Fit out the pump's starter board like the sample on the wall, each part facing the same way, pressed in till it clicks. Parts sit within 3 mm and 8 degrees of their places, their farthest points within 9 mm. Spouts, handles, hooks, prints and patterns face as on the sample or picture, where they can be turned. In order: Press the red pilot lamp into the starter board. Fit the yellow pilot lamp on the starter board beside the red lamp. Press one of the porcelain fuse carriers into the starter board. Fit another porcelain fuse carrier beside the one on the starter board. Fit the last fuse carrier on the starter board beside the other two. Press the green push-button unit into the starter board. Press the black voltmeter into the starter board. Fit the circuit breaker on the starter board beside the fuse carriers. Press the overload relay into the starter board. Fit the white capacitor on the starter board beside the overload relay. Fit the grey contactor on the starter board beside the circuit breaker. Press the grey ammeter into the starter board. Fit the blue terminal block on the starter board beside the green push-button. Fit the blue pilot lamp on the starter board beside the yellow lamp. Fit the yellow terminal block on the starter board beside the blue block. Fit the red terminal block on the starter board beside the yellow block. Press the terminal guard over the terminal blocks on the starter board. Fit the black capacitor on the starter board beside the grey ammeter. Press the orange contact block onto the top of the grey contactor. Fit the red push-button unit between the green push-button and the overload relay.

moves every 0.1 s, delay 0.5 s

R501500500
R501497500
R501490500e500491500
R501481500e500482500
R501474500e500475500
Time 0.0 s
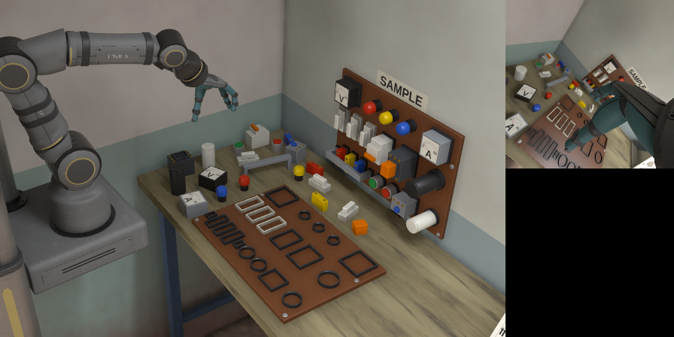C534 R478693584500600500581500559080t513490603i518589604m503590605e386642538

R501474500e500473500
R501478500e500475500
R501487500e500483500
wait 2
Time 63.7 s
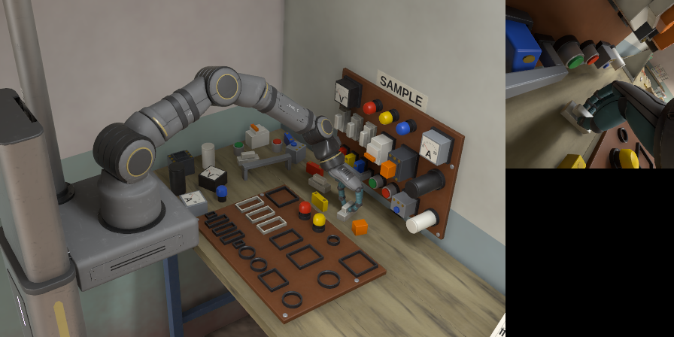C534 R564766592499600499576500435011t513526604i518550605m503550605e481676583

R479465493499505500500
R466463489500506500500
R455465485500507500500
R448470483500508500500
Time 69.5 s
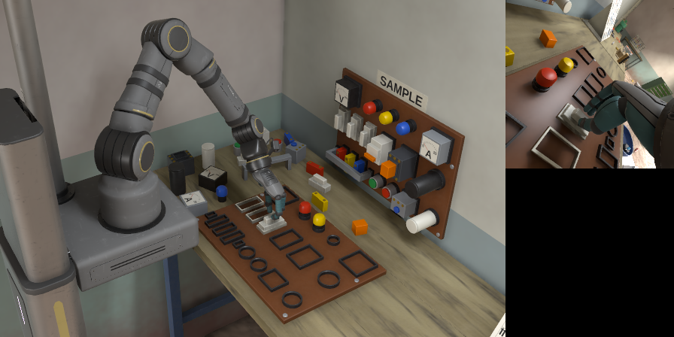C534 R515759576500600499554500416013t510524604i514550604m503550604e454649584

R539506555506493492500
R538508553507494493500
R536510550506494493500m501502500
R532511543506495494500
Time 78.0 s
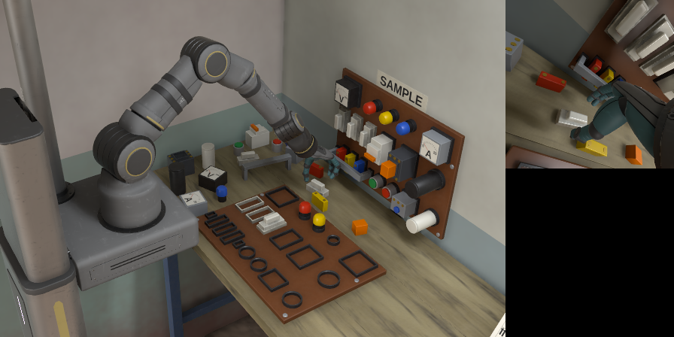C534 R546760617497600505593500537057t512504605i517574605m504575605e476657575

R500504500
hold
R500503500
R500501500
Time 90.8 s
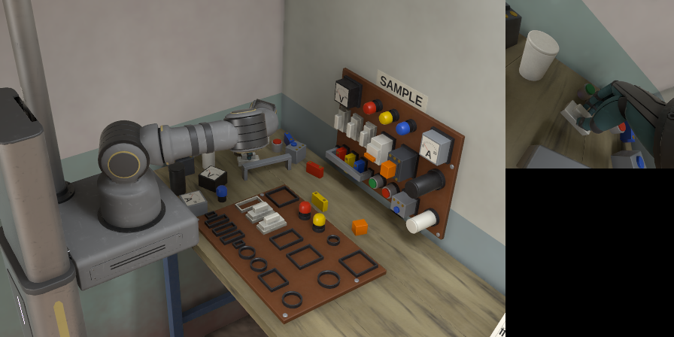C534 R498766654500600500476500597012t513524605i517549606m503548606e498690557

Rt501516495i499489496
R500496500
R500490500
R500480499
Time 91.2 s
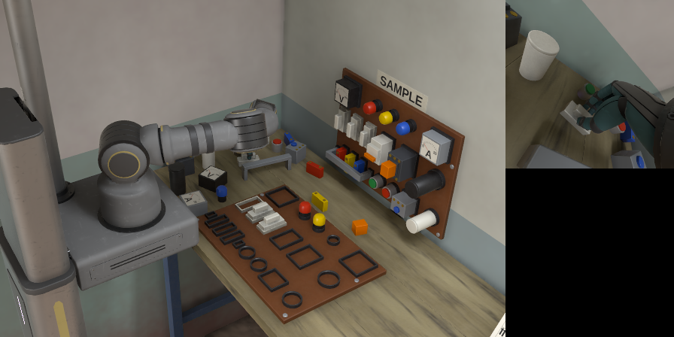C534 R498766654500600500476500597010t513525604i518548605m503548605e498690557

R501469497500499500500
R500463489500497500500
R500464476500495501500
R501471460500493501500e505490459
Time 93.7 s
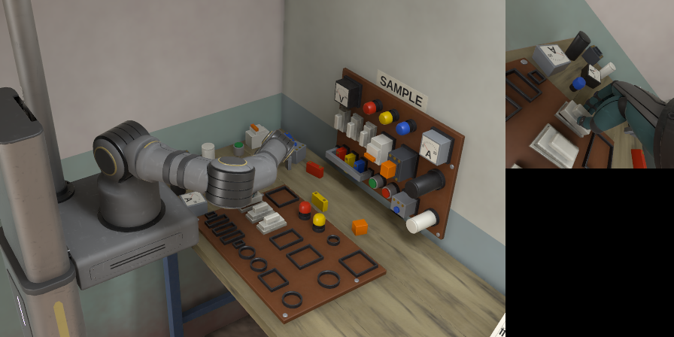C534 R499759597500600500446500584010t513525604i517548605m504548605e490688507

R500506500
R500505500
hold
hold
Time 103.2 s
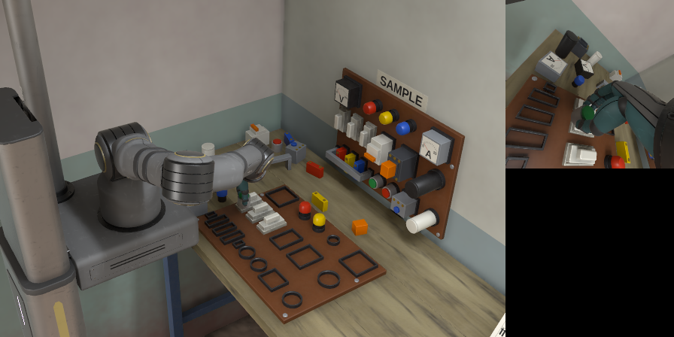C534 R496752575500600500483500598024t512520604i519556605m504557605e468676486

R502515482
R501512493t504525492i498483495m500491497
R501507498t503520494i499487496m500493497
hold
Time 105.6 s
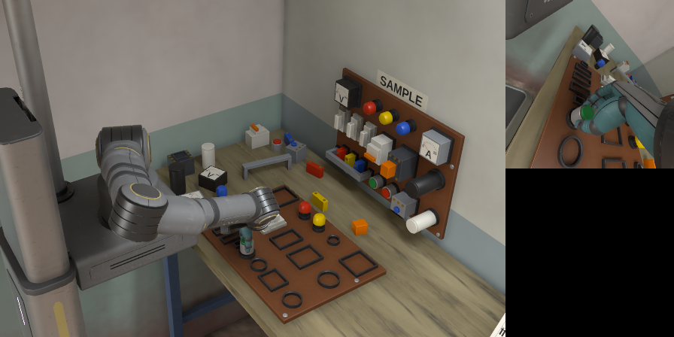C534 R498762550499600501482499598025t513519604i518557605m503557605e451684477

R501507500
R500507500t501521494i498485495
R501509500t502524492i498483494m501492497
R501510499t502526491i499482493m501490497
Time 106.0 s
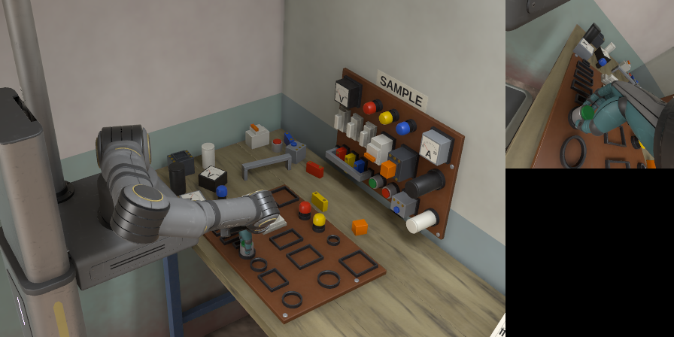C534 R498764550499600501482499598025t513520604i518557606m503557605e452685477

R501512499t503528490m500491497
R501514499
R501515499i499482494
R501500500
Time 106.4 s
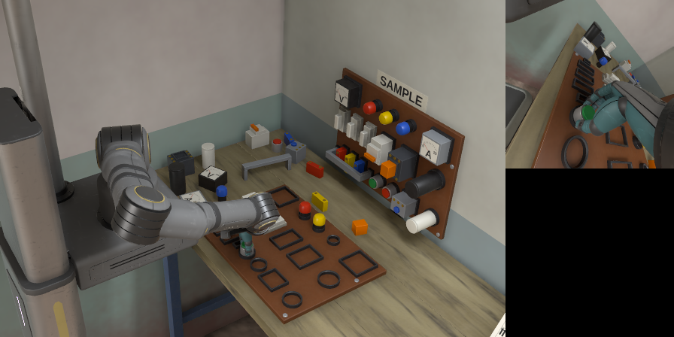C534 R498765550499600501483499598024t513519604i517557605m504557604e453686478

hold
hold
hold
hold
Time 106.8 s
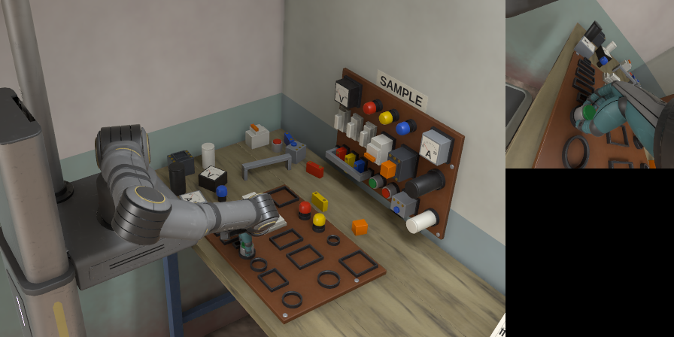C534 R498766550500600501483499598024t513520604i518556604m503556604e453686478

hold
R501501499t502524492i498485495m501492497
R501498499t501510498i499493498m500497499
R501492499t500499500i501500500m500501500
R501484500i501501500
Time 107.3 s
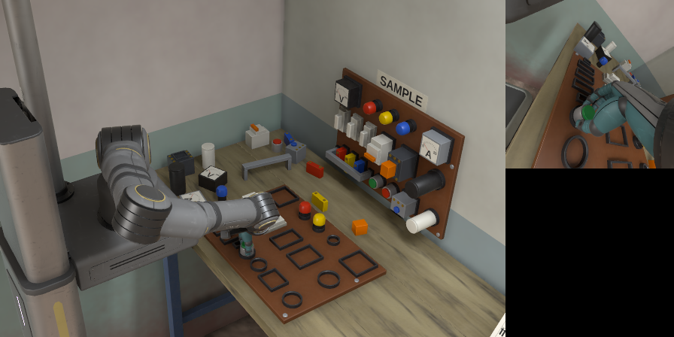C534 R498765550499600501483499598024t513520604i519556605m503557604e453685478

R501478507500501500500t500498500i500501500m500501500
R501477515500503500500t500498500i500501500m500501500
R500482530500507500500t500494500i499505500m500506500
R500487543500511500500t500490500i499511500m500511500
R498491553500514500500t500486500i499516500m500516500e531477517
R496493558500516500500t500484500i499518500m500518500
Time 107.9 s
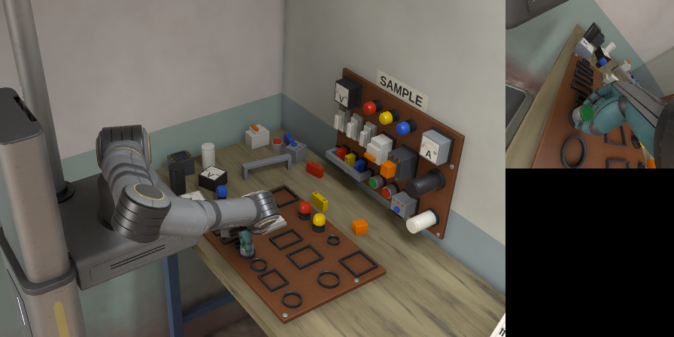C534 R498762550499600501482499598028t513518604i520559605m503559605e452683478

R494495558500516500500t500485500i499516500m501516500
R492497557501516500500
R490498552501515500500
R488499548501513500500
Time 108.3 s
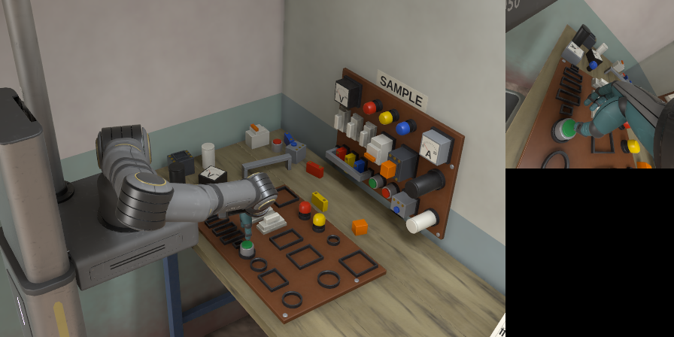C534 R498757558499600500489500599038t513513604i519564605m503564605e455678480

R488498545501512500500
R489496544501512499500
R490494543501512499500
R489495542501512498500
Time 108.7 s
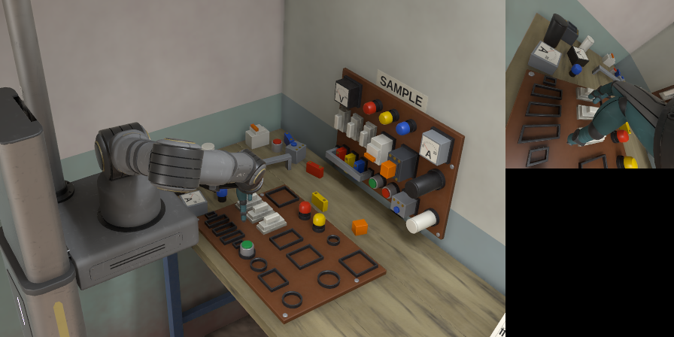C534 R496755580499600500511501599077t513495604i518585605m504584605e473659499

R486498541500512499500
R483500540500512499500
R480501540500512500500
R478502540500512500500
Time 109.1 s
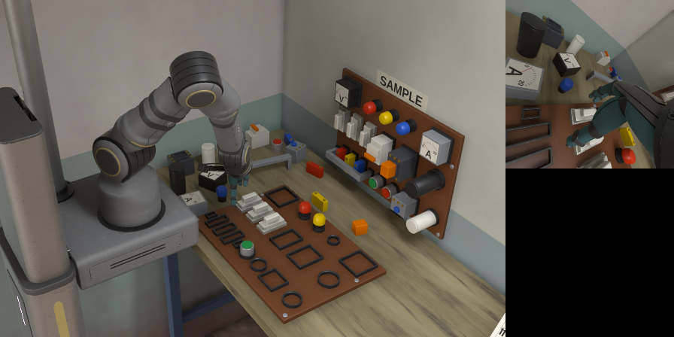C534 R491755593498600500523501597078t513494604i518585605m504585605e474641529

R477503539500512500500
R475506537500512500500
R476509531500510500500
R479513524500508500500
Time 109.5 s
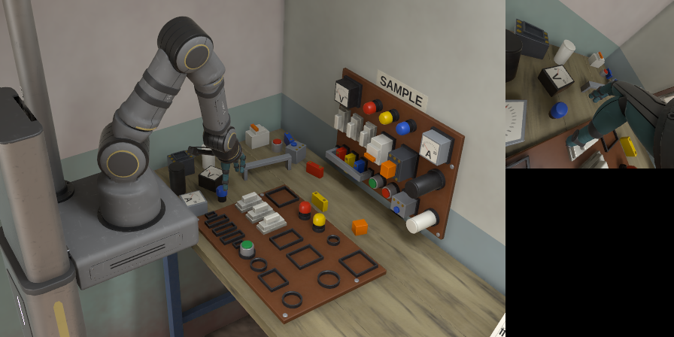C534 R487754607499600500537500593078t513494604i518585605m504585605e468636551

R486513514
R493512506
R498508501
R500504500
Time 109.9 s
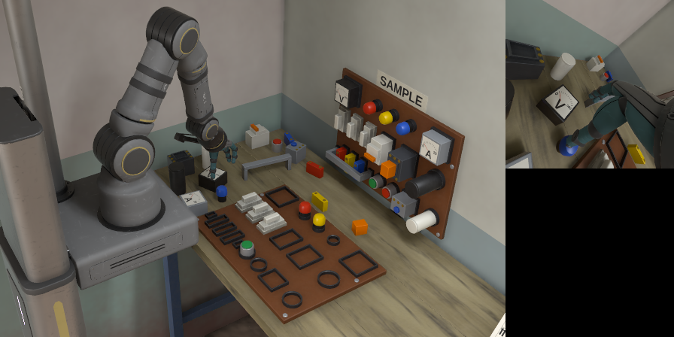C534 R480755620499600500550500586078t513494604i518585605m504585605e460637565

hold
hold
hold
hold
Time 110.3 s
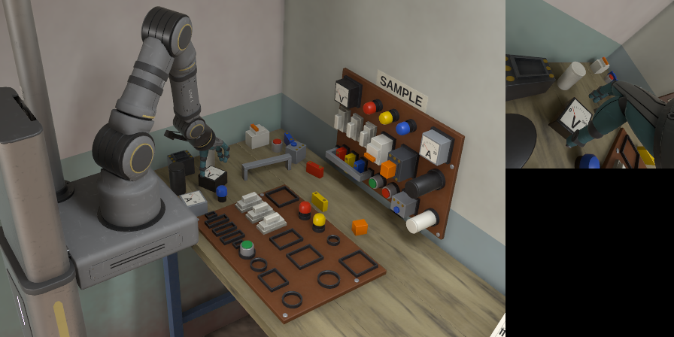C534 R474759627500600500556500583078t513494604i518585605m504585605e457640574

hold
R501500499
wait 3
R500505499500499500500t500504500i500497500m500496500
R500511499500498500500t500506500i500495500m500494500
R500515499t500506500
R500515499t500505500i500496500m500494500
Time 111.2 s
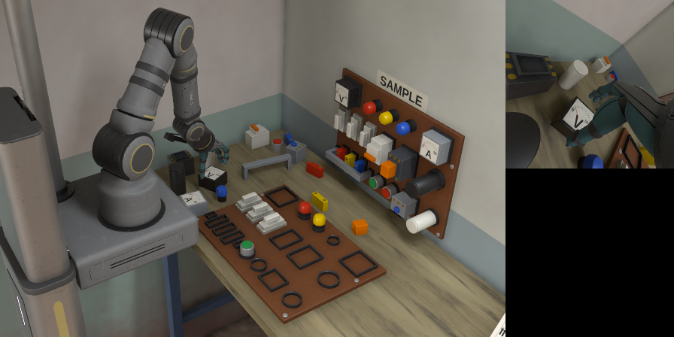C534 R474761627500600500556500583078t513494604i518585605m504585605e458641574

R500511500t500506500i500496500m500495500
Rt500506500i500496500m500495500
R501502500t500506500i500496500m500495500
Rt500505500i500496500m500495500
R501500499t499500500i500496500m500498500
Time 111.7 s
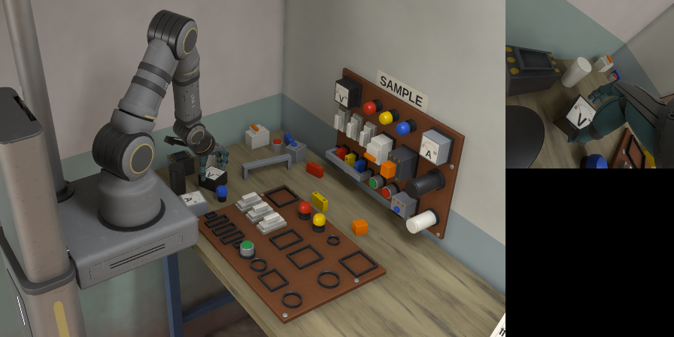C534 R474764626500600500555500584068t513499604i517580605m504580605e460643576

Ri500496500m499500500
Rt500502500i501500500
Rt501514500i500494500m500496500
Rt502525497i500487499m500492499
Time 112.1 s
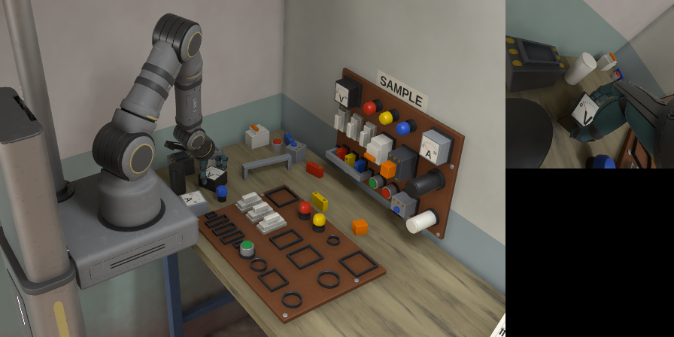C534 R473767626500600500555500584056t513505604i517574605m504573605e461645578

R501500500t502531494i499481498m500489498
hold
Ri500480497m500487498
R501496500t502529494
R500490500
R502479499500501500500
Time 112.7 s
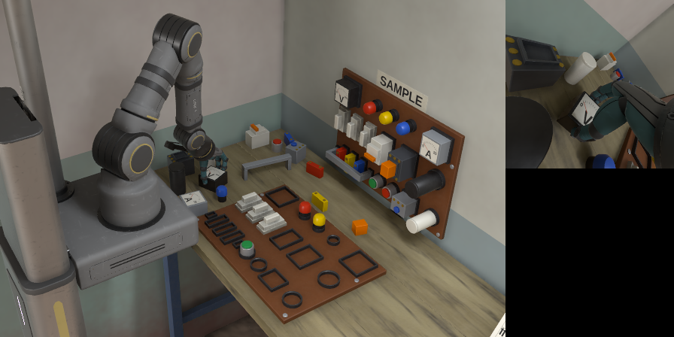C534 R474767626500600500555500584053t513507605i518573605m503573605e461645578

R504467498500502500500
R513462494500505500500
R527465488500508500500
R542475481500511500500
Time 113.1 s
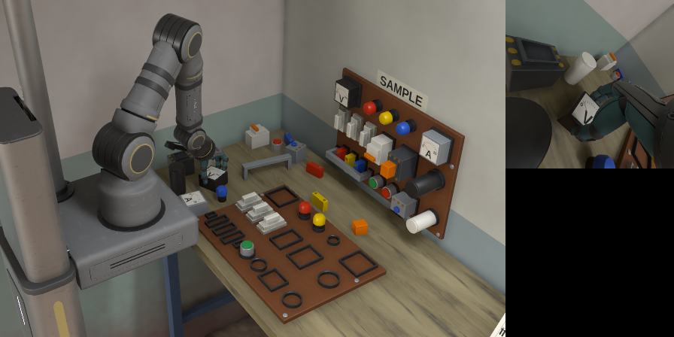C534 R474766626500600500555500584052t513507604i518572605m503572605e461645577

R555485476500514500500
R562494473500515500500
R565501472500516500500
R564506472500516500500
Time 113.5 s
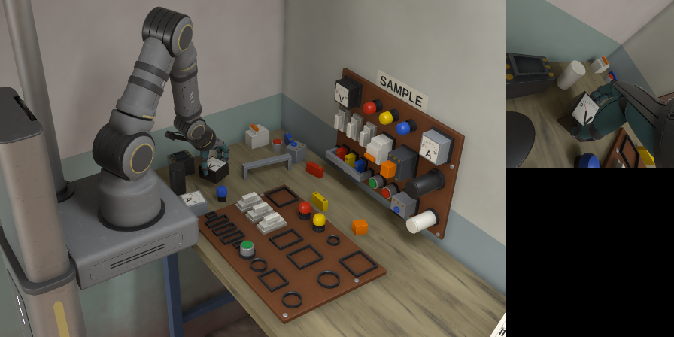C534 R476756626500600500558500582052t513507605i518572605m503572605e455637570

R561510473500515500500
R555512475500514500500
R546514479500511500500
R533514485500508499500
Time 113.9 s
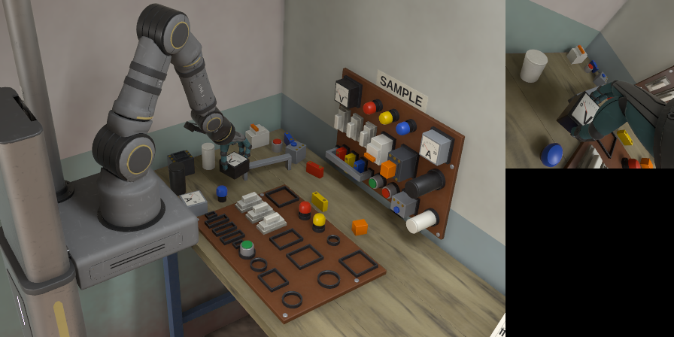C534 R491751619500600500568500573052t513507605i518572605m503572605e457635565

R518514491
R508511496
hold
hold
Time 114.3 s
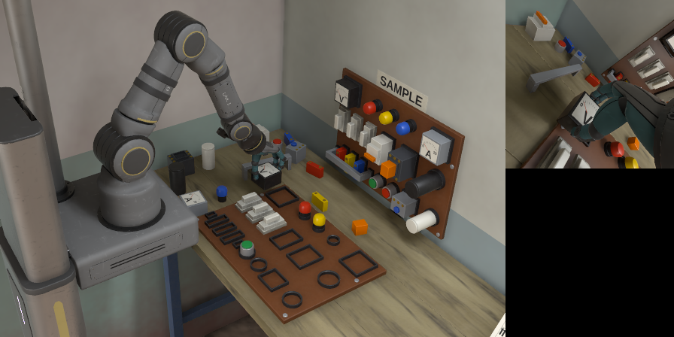C534 R515755609499600500581501558052t513507605i518572605m503572605e468641563

R500500500
Rt501530494i499481498m501489498
hold
hold
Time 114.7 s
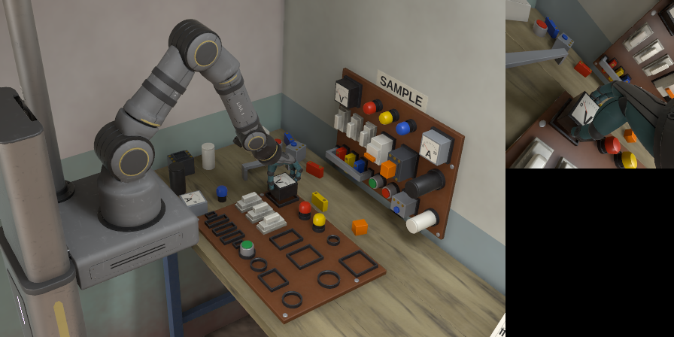C534 R521759606500600500584500554052t513507605i518572605m503572605e472644564

R500500501500499500500
R499501501499498500500
R499503501
R499505501
R500506500
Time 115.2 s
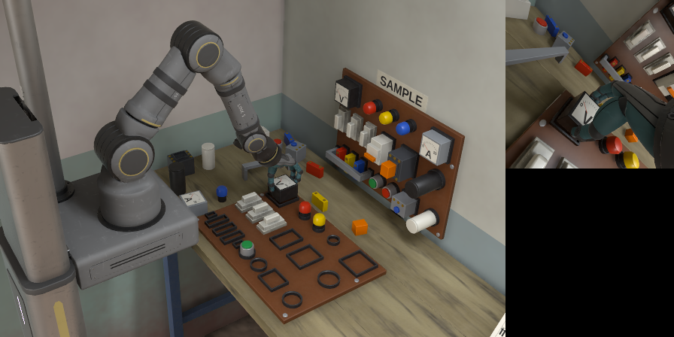C534 R521760606500600500584500554052t513507605i518572605m504572605e473644564

R500506500
R500506500
R500507500
R499508501e508506498
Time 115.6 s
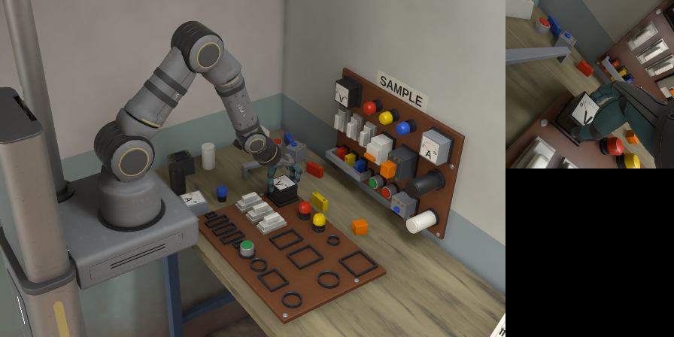C534 R521761606500600499583500555052t513507605i518572605m504572605e473644564

R499509501e508507499
R499511501e507508500
R500510500e506507501
R500512500e507508502
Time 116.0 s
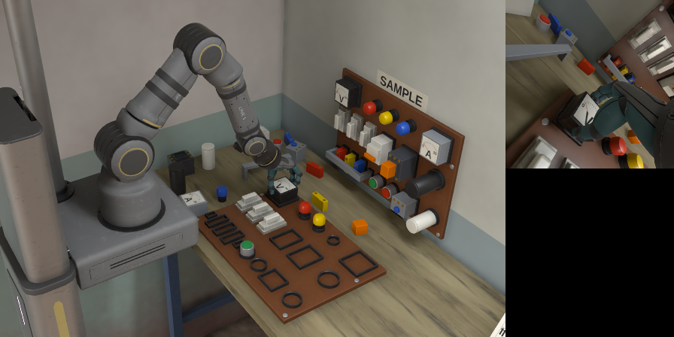C534 R521762606500600499584500555052t512507604i517572605m504572605e474646565

R500514500e508509503
R500516500e508510503
R499518499e509512503
R502500501500500500500
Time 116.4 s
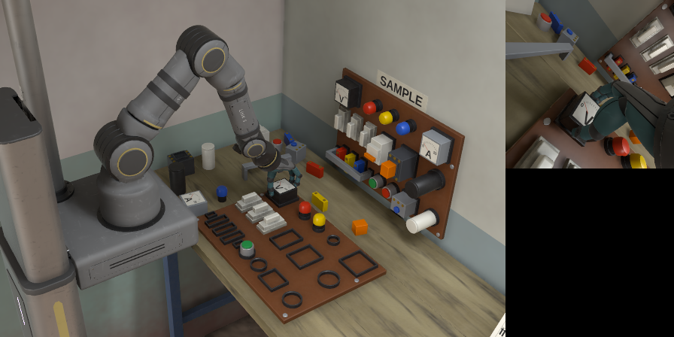C534 R521764607501600500584500555052t512507604i517571605m504572605e475647565

hold
hold
R501502500
hold
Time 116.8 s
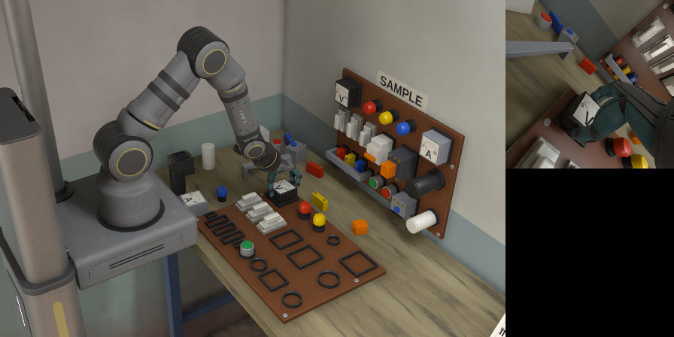C534 R521764607501600500584499555052t512506604i517570605m504571604e476648565

hold
R501501500t503529495i500485498m500492499
R501499501500499500500t501514500i500493500m500496500
R501491501t500499500i499500500m500501500
R501482502i500501500
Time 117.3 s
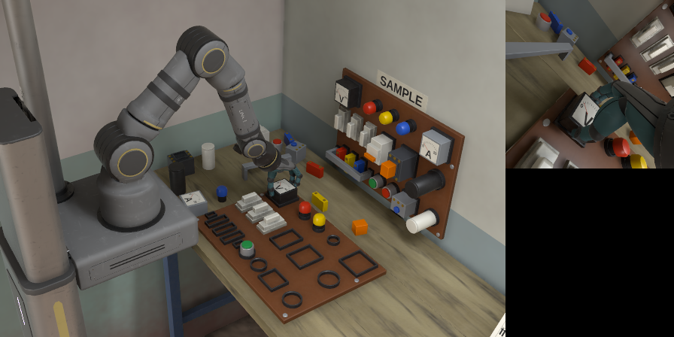C534 R521764607501600500584499555052t512505604i517570605m504571604e476647565

R500475508501500501500t500499500i500502500m500502500
R497474516503500502500t500499500i500503500m500503500
R495480530506501504500t500497500i500504500m500504500
R493486544509502506500t500493500i500509500m500509500
R492489555511502508500t501490500i500513500m500514501
R490491562513502509500m500511501
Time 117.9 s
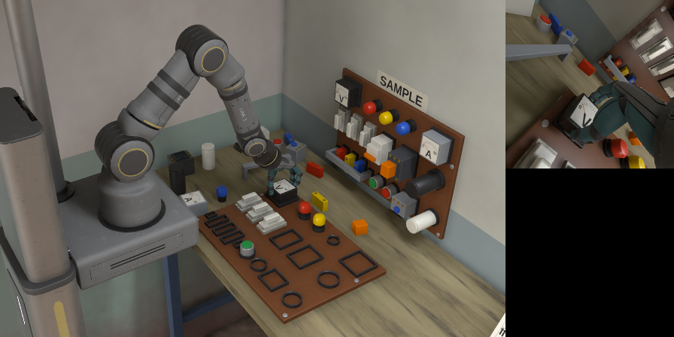C534 R521762607501600500583500556056t512502604i517571605m504571605e474646564

R489493564514502509500
R490494565514503508500
R490495565514502508500
R490496565514502508500
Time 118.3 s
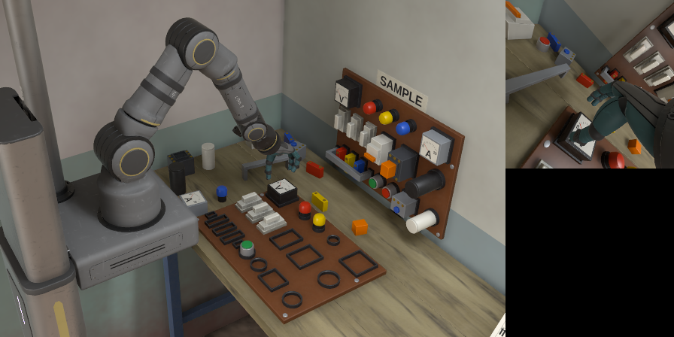C534 R520754616497600506584499555064t512499604i517576605m504576605e470643565

R490497563514502508500
R490498560513502507500
R491501553512502506500
R493503544509502505500
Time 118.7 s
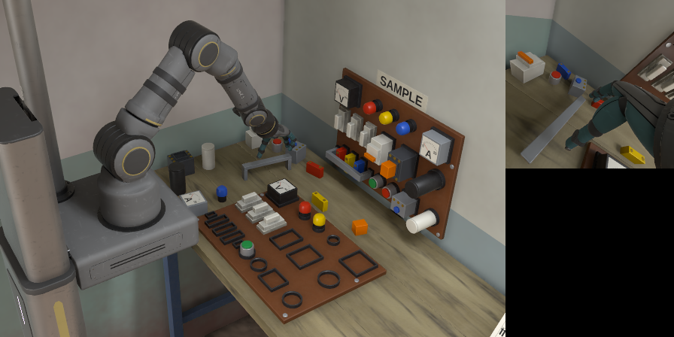C534 R515751641486596523585500552080t513492604i517587605m504587606e472649573

R496506529
R496508517
R498507507
R500503502501500500500
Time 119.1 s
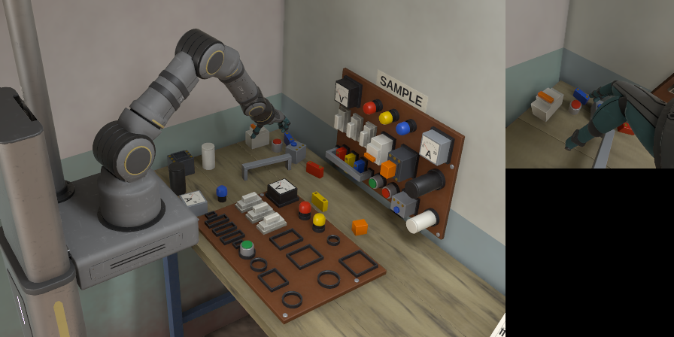C534 R511750663478590537587500550080t513492604i517586605m504587606e474657580

hold
R501500499
R500500499
hold
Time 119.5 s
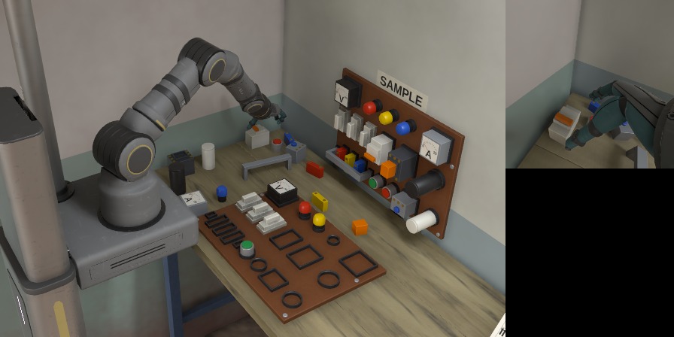C534 R509752673475587543587501549080t513491604i517586605m504587606e473662584

hold
R497507503t500505500i500498500m500499499
R494516507t500507500i500496500m500496499
R491524512i500497500
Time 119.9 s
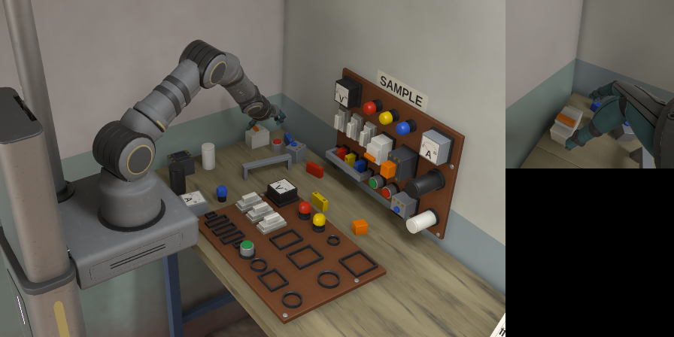C534 R509753674475587544587500549080t513491604i517586605m504587606e474663584

R491527513t500506500i501500499m500495500
R492524512t500507500m500494500
R495518508t500507500i501503498m500494500
R497510505t500506500i500508498m500494500
R500504502t500501500m500495500
